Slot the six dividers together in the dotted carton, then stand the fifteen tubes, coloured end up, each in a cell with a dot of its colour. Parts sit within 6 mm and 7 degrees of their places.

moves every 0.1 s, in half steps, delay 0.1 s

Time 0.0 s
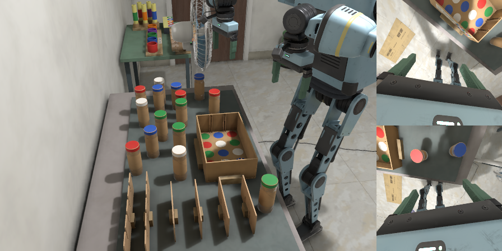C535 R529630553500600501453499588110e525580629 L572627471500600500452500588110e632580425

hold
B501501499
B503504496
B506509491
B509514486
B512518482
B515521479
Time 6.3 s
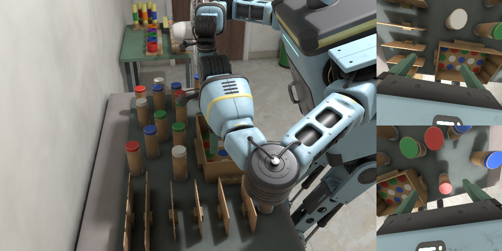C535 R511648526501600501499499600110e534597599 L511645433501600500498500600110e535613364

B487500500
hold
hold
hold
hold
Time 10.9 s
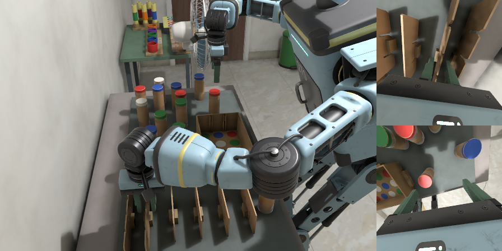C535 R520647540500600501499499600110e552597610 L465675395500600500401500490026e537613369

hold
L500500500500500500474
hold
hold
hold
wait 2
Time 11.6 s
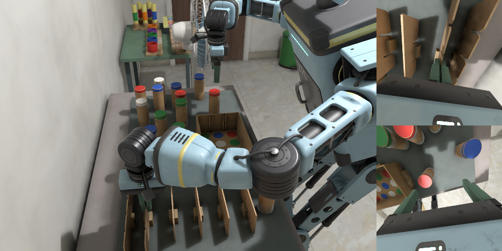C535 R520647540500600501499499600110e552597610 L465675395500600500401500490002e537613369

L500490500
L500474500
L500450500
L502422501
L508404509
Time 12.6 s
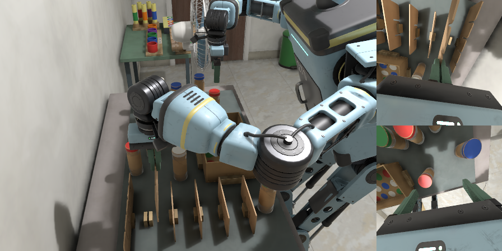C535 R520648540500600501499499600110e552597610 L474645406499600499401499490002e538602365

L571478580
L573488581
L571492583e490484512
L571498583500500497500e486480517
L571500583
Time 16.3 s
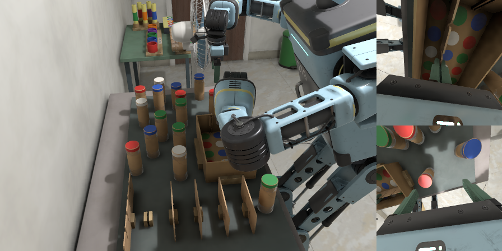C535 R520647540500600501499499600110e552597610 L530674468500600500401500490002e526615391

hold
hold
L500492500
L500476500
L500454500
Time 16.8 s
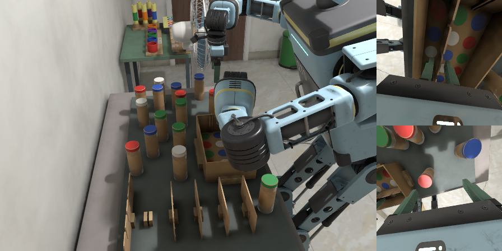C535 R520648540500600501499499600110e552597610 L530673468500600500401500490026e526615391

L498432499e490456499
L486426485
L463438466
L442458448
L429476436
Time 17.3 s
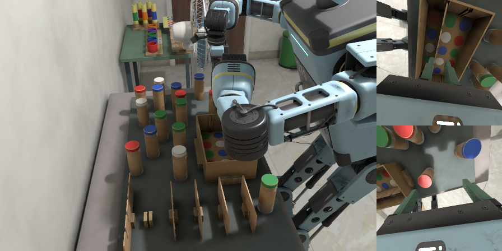C535 R520647540500600501499499600110e552597610 L526657465500600500401500490026e525605388

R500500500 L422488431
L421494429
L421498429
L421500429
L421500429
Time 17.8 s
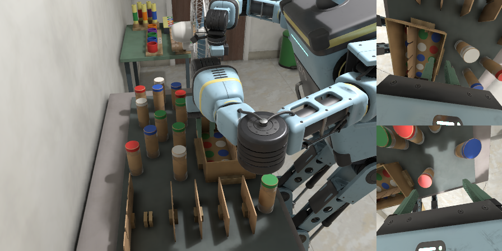C535 R520647540500600501499499600110e552597610 L504653446500600500401500490026e531601374

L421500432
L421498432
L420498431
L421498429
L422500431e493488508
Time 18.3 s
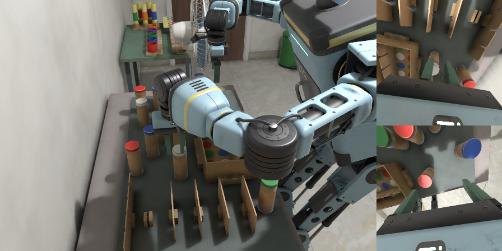C535 R520647540500600501499499600110e552597610 L482653427500600500401500490026e534600370

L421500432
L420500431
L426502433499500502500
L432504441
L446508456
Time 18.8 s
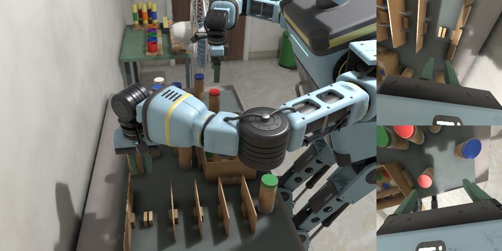C535 R520647540500600501499499600110e552597610 L460653407501600500401501490026e530599376

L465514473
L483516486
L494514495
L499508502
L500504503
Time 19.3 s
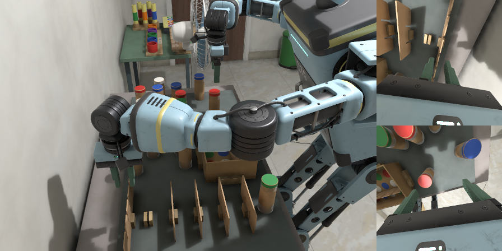C535 R520647540500600501499499600110e552597610 L452657400500600499401500490026e527599382

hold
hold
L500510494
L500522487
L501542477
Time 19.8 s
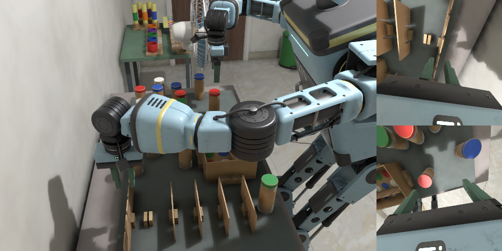C535 R520647540500600501499499600110e552597610 L452658400500600499401500490026e527600382

L502556473
L502558476
L500552484
L500540494
L500530500
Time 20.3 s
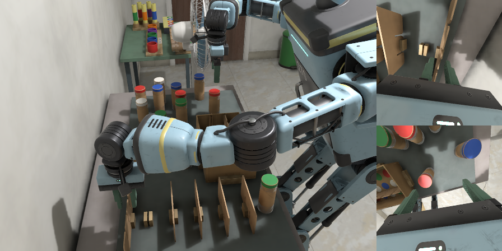C535 R520647540500600501499499600110e552597610 L452672394500600499401500490026e528606382

L500516500
hold
hold
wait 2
L500500500500500500474
hold
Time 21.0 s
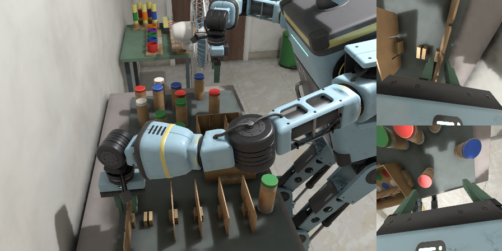C535 R520647540500600501499499600110e552597610 L452676394500600499401500490026e528608383

hold
hold
hold
hold
L500490500
L500476500
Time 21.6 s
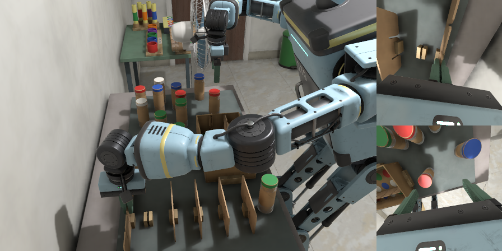C535 R520647540500600501499499600110e552597610 L452676394500600499401500490002e528608383

L500450500
L502422501
L508404509
L522404524
L540418542
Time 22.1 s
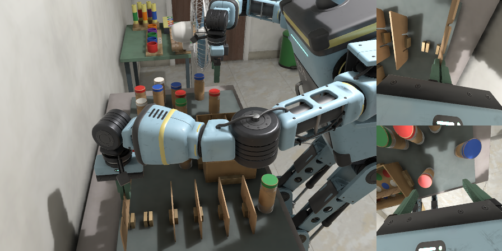C535 R520647540500600501499499600110e552597610 L453659395500600499401499490002e528601379

L554438560
L563456570
L567468576
L568480580
L569488583
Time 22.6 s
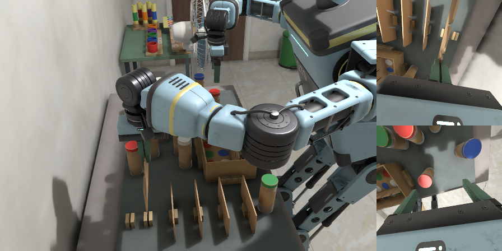C535 R520647540500600501499499600110e552597610 L468643411499600499401499490002e533595371

L570494584
L571498583e495496509
L571500583e490496515
L570500584e486500522
L570504581e482502530
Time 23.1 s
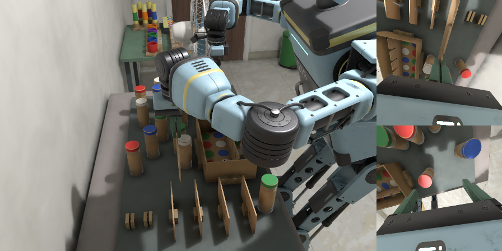C535 R520647540500600501499499600110e552597610 L487640434499600499401499490002e532594372

L570500581
L570506581
L570510581
L564518576
L556528567
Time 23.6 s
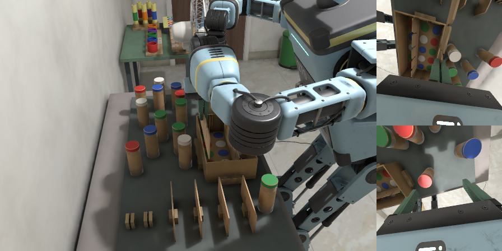C535 R520648540500600501499499600110e552596610 L507642456499600500401499490002e527595382

L540534548
L522534527
L508526509
L502516501
L500508500
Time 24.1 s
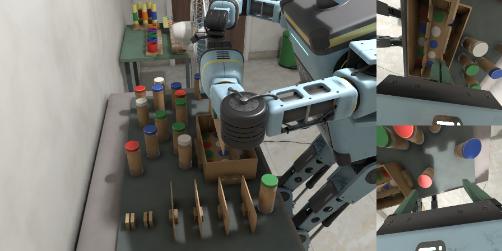C535 R520647540500600501499499600110e552596610 L517650467500600500401500490002e524599391

L500504500
hold
hold
hold
L498510499
L498522499
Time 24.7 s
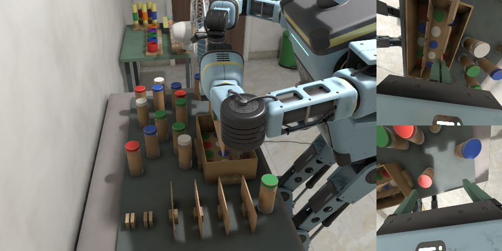C535 R520647540500600501499499600110e552596610 L517651467500600500401500490002e524600391

L498530499
L498536499
L500550500
L500560500
L498564499
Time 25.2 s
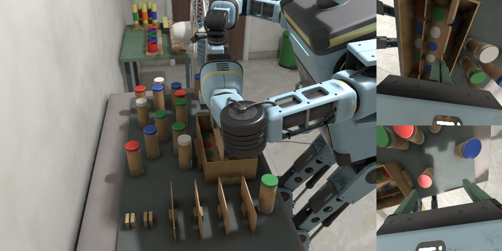C535 R520647540500600501499499600110e552596610 L516660467500600500401500490002e524605391

L497560500
L500546500
L500528500
L500514500
hold
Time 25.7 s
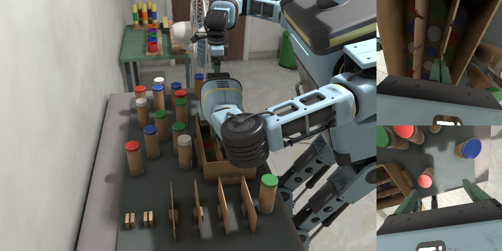C535 R520647540500600501499499600110e552596610 L516674467500600500401500490002e526613391

hold
hold
L500504500501500498516
Le497494500
hold
L500498500500500500500
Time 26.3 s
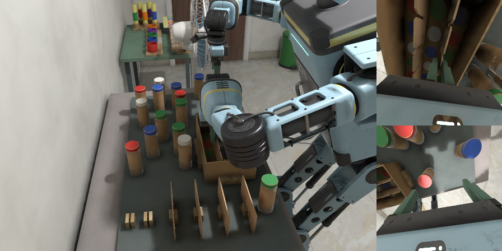C535 R520648540500600501499499600110e552597610 L516675467500600500401500490017e525612391

L500488500
L500474500
L501448498
L503422497
L508418475
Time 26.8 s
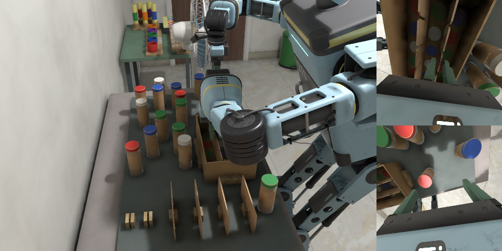C535 R520647540500600501499499600110e552597610 L516671467500600500401500490018e525609390

L517432443
L525456416
L531480400
L533494394
L533498394
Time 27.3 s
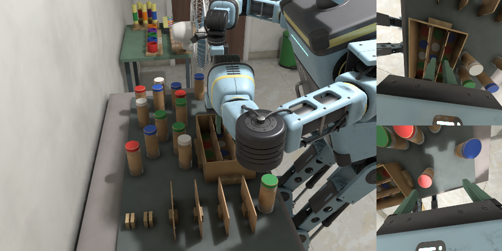C535 R520647540500600500499500600110e552597610 L521653450500600500401500490018e532601373

L532500396e582488407
L532502393
L531502397
L530504404
L524510423
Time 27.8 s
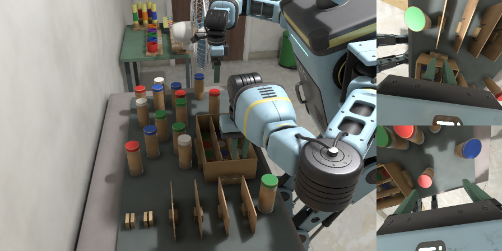C535 R520647540500600500499500600110e552597610 L530653420500600500401500490018e556599348

L515516449
L507516474
L502514491
L498508499
hold
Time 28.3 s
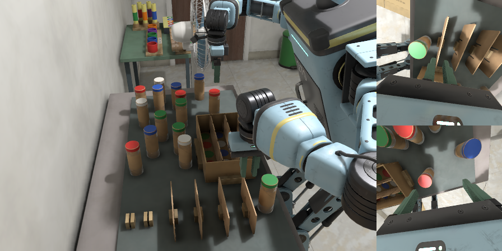C535 R520647540500600501499499600110e552597610 L534656408500600500401500490018e570599340

L500500500
hold
hold
L500510494
L502522489
L503540479500498500500
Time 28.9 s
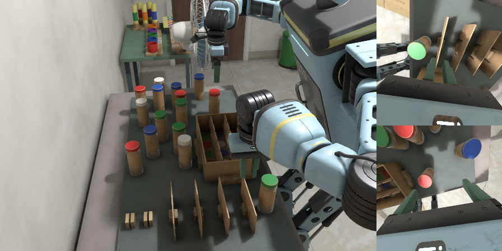C535 R520647540500600501499499600110e552597610 L534657408500600500401500490018e570599340

L505554473
L504556477
L502552486
L500542494
L498528499
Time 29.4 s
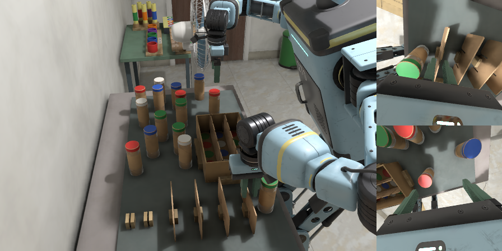C535 R520647540500600501499499600110e552597610 L535671402501600500401501489018e575603338

L500514500
hold
hold
hold
L500500500500500500482
hold
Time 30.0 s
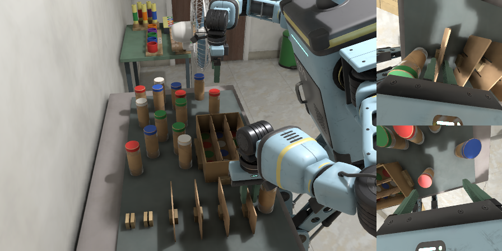C535 R520647540500600501499499600110e552597610 L535675402500600500401500489018e575604339

hold
hold
L500492500e497488500
L500478500e501486498
L500454500e505484497
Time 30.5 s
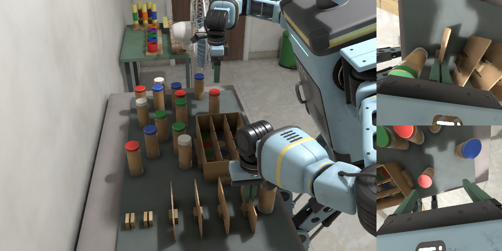C535 R520647540500600501499499600110e552597610 L535674402501600500401501489002e575603339

L500426500
L500408503
L501402508
L496412526500504500500
L491428556500514500500
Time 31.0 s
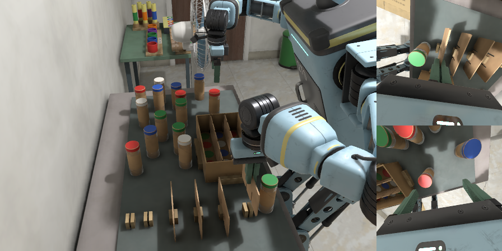C535 R520647540500600501499499600110e552597610 L535654402500600500401500489002e576597338

L487450579498528499500e407484541
L483470593498546499500e394484556
L483486599500560500500
L483494599500564500500
L483498599503562500500
